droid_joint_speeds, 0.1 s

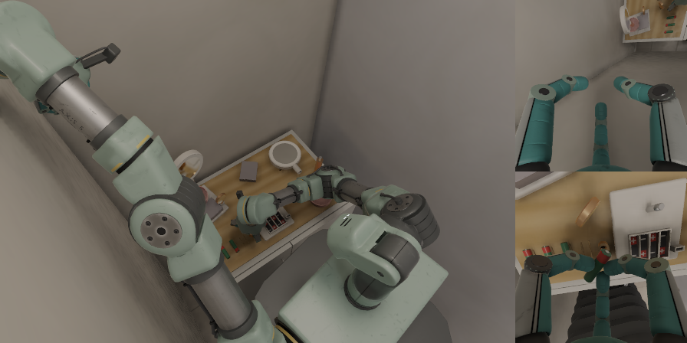R joints 43 19 -68 112 92 -141 -92, 415 -70 95, 17 -9 -98, -75 -66 -8, 11, tips 0 -18 133, 8 8 131, -9 8 131. L joints 142 -10 124 23 -65 -134 61, 584 154 772, 41 -20 -89, -89 -30 -34, 40, tips 0 28 147, 24 -14 146, -24 -14 147. Torso joints 493. Base. Camera 36 236 1265, 38 -35 -86, -69 -72 -2

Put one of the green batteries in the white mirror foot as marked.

[-0.07, 0.14, -0.04, 0.19, -0.12, -0.05, 1.76, 1.00, 0.000, 0.000, 0.000, 0.000, 0.000, 0.000, 0.000, 0.000, 0.000, -0.01, 0.03, 0.03, -0.08, 0.01, -0.04, 0.08, 0.72, 0.000, 0.000, 0.000, 0.000, 0.000, 0.000, 0.000, 0.000, 0.000, -0.005, 0.000, 0.000, 0.00]
